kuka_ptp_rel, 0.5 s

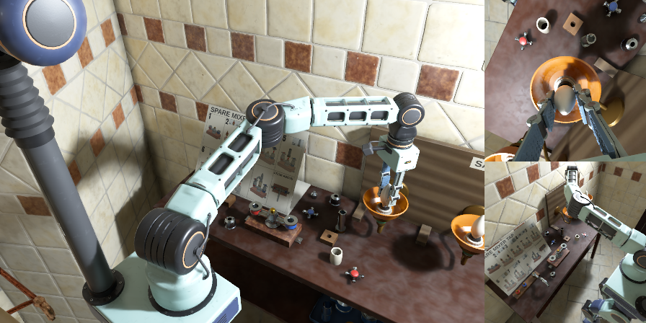R joints -11 78 -82 63 -105 -89 164, 627 -214 210, -1 0 -100, 57 82 0, 33. Torso joints 411. Camera -255 -458 991, 59 53 -61, 64 -77 -6

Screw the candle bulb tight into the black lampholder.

PTP_REL {A1 -0.09, A2 -0.02, A3 -0.03, A4 0.25, A5 0.01, A6 0.21, A7 0.19}
GRIP(44.8)
